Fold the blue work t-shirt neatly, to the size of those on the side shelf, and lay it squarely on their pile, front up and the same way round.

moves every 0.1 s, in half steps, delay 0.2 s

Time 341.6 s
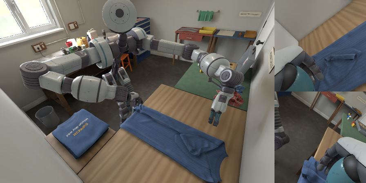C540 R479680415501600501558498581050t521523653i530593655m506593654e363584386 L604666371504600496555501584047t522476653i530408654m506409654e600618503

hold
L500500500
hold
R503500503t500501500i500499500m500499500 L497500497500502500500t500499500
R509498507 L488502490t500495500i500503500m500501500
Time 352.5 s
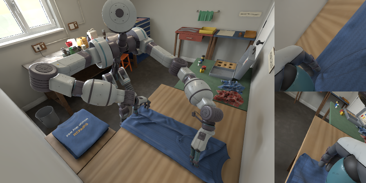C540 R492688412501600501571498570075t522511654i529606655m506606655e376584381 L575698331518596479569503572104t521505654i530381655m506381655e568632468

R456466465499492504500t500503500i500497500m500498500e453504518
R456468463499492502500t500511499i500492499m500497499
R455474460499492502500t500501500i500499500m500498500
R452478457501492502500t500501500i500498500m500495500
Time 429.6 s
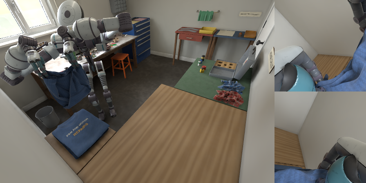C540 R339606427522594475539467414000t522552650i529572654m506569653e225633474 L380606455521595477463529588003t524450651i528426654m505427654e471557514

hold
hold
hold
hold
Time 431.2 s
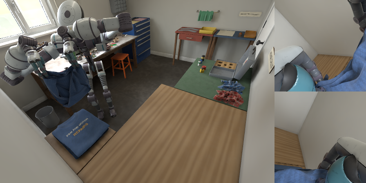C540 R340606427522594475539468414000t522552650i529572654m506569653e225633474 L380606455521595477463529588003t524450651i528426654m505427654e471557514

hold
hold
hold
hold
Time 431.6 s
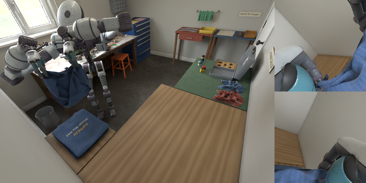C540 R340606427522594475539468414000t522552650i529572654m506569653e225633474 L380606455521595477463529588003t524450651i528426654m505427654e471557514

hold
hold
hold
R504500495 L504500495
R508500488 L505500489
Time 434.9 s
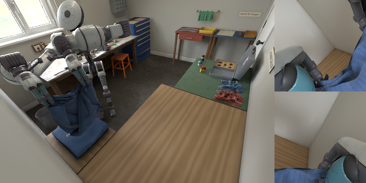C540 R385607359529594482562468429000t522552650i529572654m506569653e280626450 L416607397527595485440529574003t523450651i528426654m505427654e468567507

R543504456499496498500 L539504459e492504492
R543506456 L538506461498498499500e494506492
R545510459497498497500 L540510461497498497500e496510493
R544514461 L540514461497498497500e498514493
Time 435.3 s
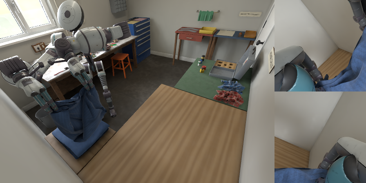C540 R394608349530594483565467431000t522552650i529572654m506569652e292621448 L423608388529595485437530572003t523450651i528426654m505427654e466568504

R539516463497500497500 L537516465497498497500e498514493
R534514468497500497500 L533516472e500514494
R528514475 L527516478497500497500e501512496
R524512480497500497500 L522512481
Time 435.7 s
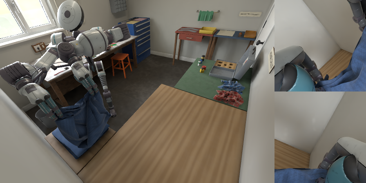C540 R403611341532593483565465433000t522552650i529572654m506569652e304617448 L431611380530594485436532570003t523450651i528426654m505427654e465571503

R518508486 L516508486
R511506491 L511506491498500499500
R505500495 L505502495
L502500499
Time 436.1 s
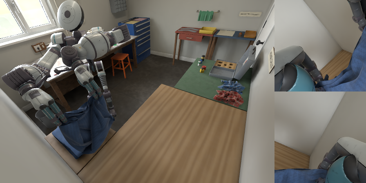C540 R408614336533593482565464433000t522552650i529572654m506569652e311615448 L436614376531594484437533570003t523450651i528426654m505427654e465573502

hold
hold
R500500500
hold
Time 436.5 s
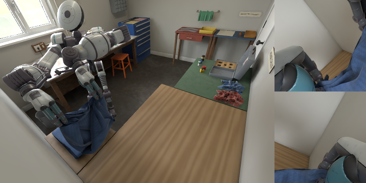C540 R409614335533592481565463433000t522552650i529572654m506569652e312614448 L437614375531593484437534570003t523450651i528426654m505427654e465573502

hold
hold
hold
hold
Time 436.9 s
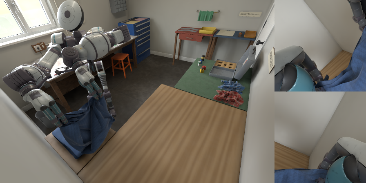C540 R409614335533592481565463433000t522552650i529572654m506569652e312614448 L437614375531593483437534570003t523450651i528426654m505427654e465573502

hold
hold
hold
hold
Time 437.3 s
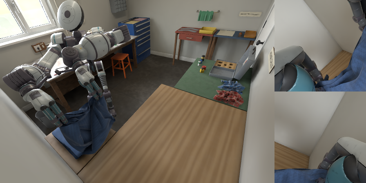C540 R409614335533592481565463433000t522552650i529572654m506569652e312614448 L437614375531593483437534570003t523450651i528426654m505427654e465573502

hold
hold
R500504500 L499504502
R498508501 L498508501499500498500
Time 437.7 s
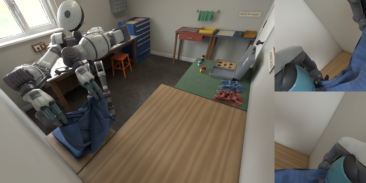C540 R409614335533592481565463433000t522552650i529572654m506569652e312614448 L437614375531593483437534570003t523450651i528426654m505427654e465573502

R498514501498500499500 L498514501
R495518503 L495518503
R495524503499500498500 L495524505
R495528505 L493528504499500498500
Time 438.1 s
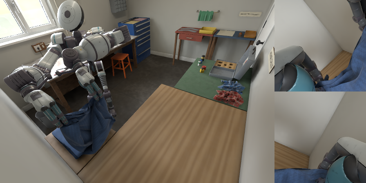C540 R409616336533592480565462434000t522552650i529572654m506569652e311616448 L437616376532593483437535569003t523450651i528426654m505427654e465574502

R490532506499500496500 L490530506e499504498
R488532507 L490532507497500497500
R485534508497500497500 L487532509497500495500
R487530511497498495500e466536503 L485532510
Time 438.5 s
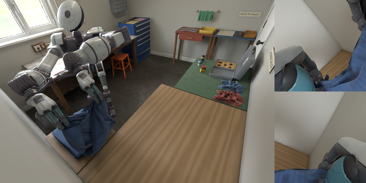C540 R407622337535591480564461434000t522552650i529572654m506569652e308622449 L435622377534592482437536569003t523450651i528426654m505427654e466576501

R482532512 L482528512499500498500
R478530512499500496500 L480528513497500495500
R479528515497500495500 L477530514
R477528514497500495500 L477528516499498496500
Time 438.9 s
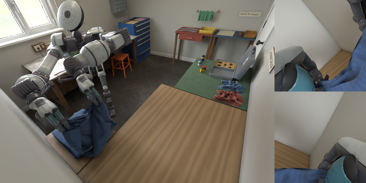C540 R404628339537590478563458435000t522552650i529572654m506569652e301630449 L432628379536591480439539569003t523450651i528426654m505427654e466578501

R475526516497500495500 L475526516497498495500
R474526518497500495500t503522491 L474524518497500495500e491500493
R472526517497498495500 L472526517497500495500
R472524517497498495500 L472524519497500495500
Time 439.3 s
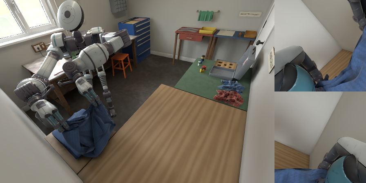C540 R399634342540588476561454435000t522552650i529572654m506569653e293638451 L428634382539589479440543567003t523450651i528426654m505427654e465581499

R472526519t503522490i500479491m501493497 L472526519
R472526517499500496500 L474524518499500498500
R474524518497500495500 L474524518497500495500
R472526517497500495500 L472526517497500495500
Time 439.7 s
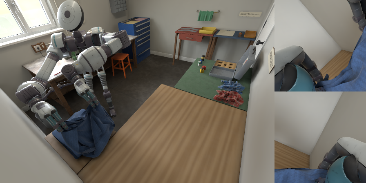C540 R394639346543587474560451437000t522553650i528573655m506569653e285646454 L422639386541588477441545567003t523450651i528426654m505427654e464582498

R474524518497500495500 L470526517497500495500
R472526517 L474526518e486504490
R474528518499498498500 L474526518499500496500
R475526516497498495500 L477524516497498495500
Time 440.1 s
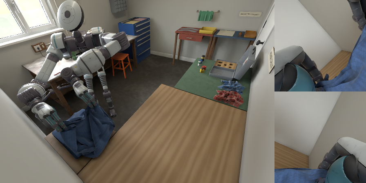C540 R388644349546584472558448438000t522553650i528573655m506569653e278653458 L416644389544586475443549566003t523450651i528426654m505427654e462585496

R475524516497500495500 L475524516497500495500
R477526516499500496500 L474526518499500496500
R475526516499500498500 L474526518499500496500
R475526516497500497500 L475526516497500497500
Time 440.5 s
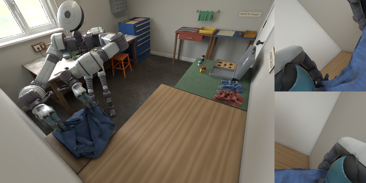C540 R383649353548583471557445439000t522553650i528573655m506569653e271659462 L412649393547584473444552565003t523450651i528426654m505427654e459586494

R475526516497500495500e467518522 L475526516497500497500e482510489
R475526516 L475524516499500496500
R475524516497500495500 L475524516499498496500
R474528518 L474528518499498496500
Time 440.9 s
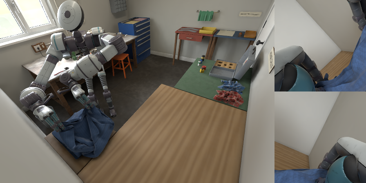C540 R378655356550581469555443440000t522553650i528573655m506570653e265664466 L407655396549582472445554564003t523450650i528426654m505427654e456589492

R475526516499498496500 L475526516497500497500
R475522516499498496500 L475524516497500497500
R474526518497500497500 L474526518497500495500e480510488
R474526518497500497500 L474526518
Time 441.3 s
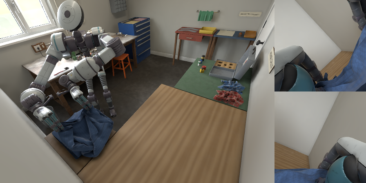C540 R373660359553579469554440441000t522553650i528573655m506570653e259668471 L401660399551581470447557563003t523450650i528426654m505427654e452592489

R476526518497500495500 L472524517499500496500
R475524516 L474524518499500496500
R475526516499500496500 L475524516497500495500
R475524516497500495500 L477526516
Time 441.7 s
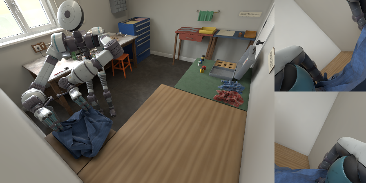C540 R368665363554577467552438442000t522553650i528573655m506570653e253672476 L396665403553579469448559562003t523450650i528426654m505427654e448595487

R475528516 L475526516497500497500
R475526516497500497500 L475524516497500497500e476514489
R477524516497498495500 L475524516497500495500e474510489
R475526516 L474526518497500495500
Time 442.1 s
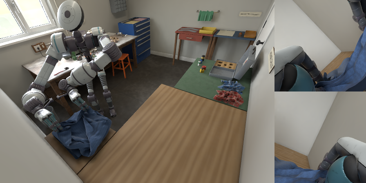C540 R363670366556575465551436443000t522553650i528573655m506570653e247675482 L391670406555577467450562561003t523450650i528426654m505427654e444600485

R473528515499500496500 L474528518
R475526516497500495500 L473526515499500496500e465502486
R476526518 L475524516497498495500e451484482
R474524518497500497500 L475524516497498495500e449474483
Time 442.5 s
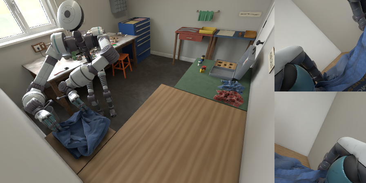C540 R358675370559573464549433444000t522553650i528573655m506570653e242677487 L386675410557575466451564560003t523450650i528426654m505427654e439603483

R473524515497500495500 L474524518499500498500e450476486
R477526516 L474524518499500498500e452482486
R477528516499500498500e475504524 L476526518499500496500e447486487
R475524516499500498500 L475524516499500496500e445486489
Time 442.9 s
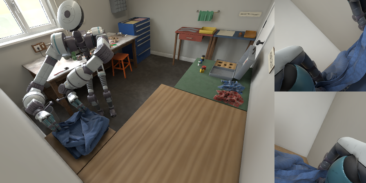C540 R353680373560570463547431446000t522553650i528573655m506570653e236679492 L381681413559572465453567558003t523450650i528426654m505427654e429599480

R475518514497500495500 L475518514e453488491
R479522515 L479522517501498498500e457496492
R484520512 L484518512e469502493
R486508506 L486508506499500498500e470492496
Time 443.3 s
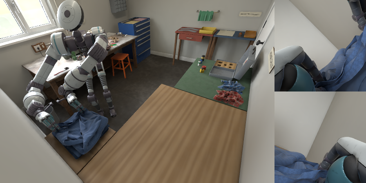C540 R348685377562568462545429446000t522553650i528573655m506570653e232679497 L376686416561571464455568557003t523450650i528426654m505427654e418596478

R492516508500500500500 L489514509e480502497
R493504504499500498500 L493504504e486498498
Le496504499
L498502499
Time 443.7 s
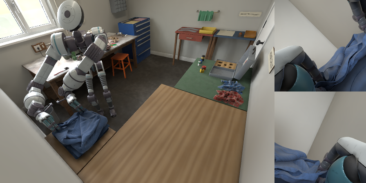C540 R345687378562568461545428447000t522553650i528573655m506570653e230681500 L374688418562569463456570557003t523450650i528426654m505427654e412596477

L498502501
L498502501
hold
hold
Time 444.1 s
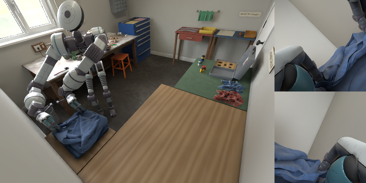C540 R345688378563568461545428447000t522553650i528573655m506570653e230682501 L373688418562569463456570557003t523450651i528426654m505427654e412596476

R496502501 L495504503
R493504504 L493506504e488498499
R490506506 L490506506e488498499
R492504506i501479492 L490506506t502478491i501521492e488498499
R495502503t502514494i501484494m500496498 L493506504t501485495i501516495m501507497e490498499
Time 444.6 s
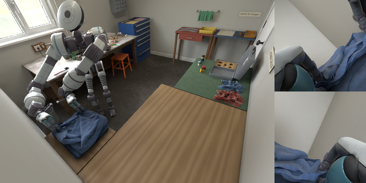C540 R344689379563568461545428447000t522553650i528573655m506570653e229682502 L373688419562569463456570557003t523450651i528426654m505427654e411596476

R498498501t500501500i500493498m499500500 L495504503t499499500i501506498m501502499
R498498501t498488503i499503500m500507502 L497500503t498512502i501497500m500495500
R498496501t498490503i500501500m500504502 L497498503t498509502i501500500m500499500
R496492501t499487502i500505500m500507501 L495496503t498513502i501498499m500496500
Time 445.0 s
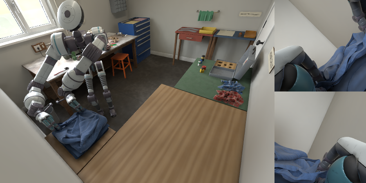C540 R343689380563568461545428447000t523551651i530573655m506570653e228682503 L372688420562569463456570556005t523451651i529424655m506426654e409595476

R493492504t500496501i500501500m500501500 L492496506t498512502m500498500e490492499
R482490512t500496500i500504500m500503500 L482494512t499516502i501495500m500495500e475480499
R472488519t500495500i500506500m500505500 L472490519500500500500t499520502i500492500m500493500e461474499
R462478523t500492500i500509500m500509500 L462480525t500524501i500491500m500491500e452464501
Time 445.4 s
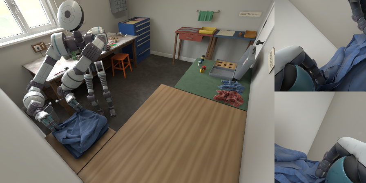C540 R342688381563568461545428447017t521539654i530576655m506576655e227681503 L370687421562569463456569557016t521458652i530422654m506422654e408594476

R459476528t500490500i500510500m500510500 L457476527t501521500e448462502
R462458525 L460460524t501517500e454450508
R471452521 L469450520t501505500e466448509
R484458512501500502500 L484456512501500502500t500492500
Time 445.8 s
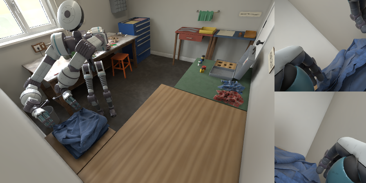C540 R334683386563567461544428447036t521530654i530586655m506586655e220677507 L363683426562569463456570557048t521481653i530413654m506412654e399587477

R496476507504500507500 L498474508505502505500t500488500e524482505
R501476502506500510500e482460482 L505476504506504510500e551492504
R503474503507500512500e483456479 L509474507507506512500t500495500e569498505
R501464504508502517500e489462478 L507464510508508517500e585496509
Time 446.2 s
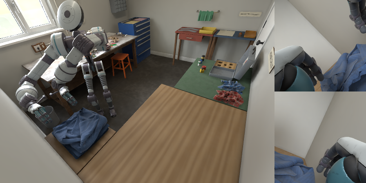C540 R331675388561570462546430446040t521528653i530588655m506588655e213670508 L360675428560571463455568558043t521476653i530412654m506412654e397579478

R502460509509504519500e498472479 L509456513509508519500e594494514
R502456507511504520500 L513452512511508520500
R503458505511504520500 L516454511511510520500
R503458503511504520500 L514456510511510522500
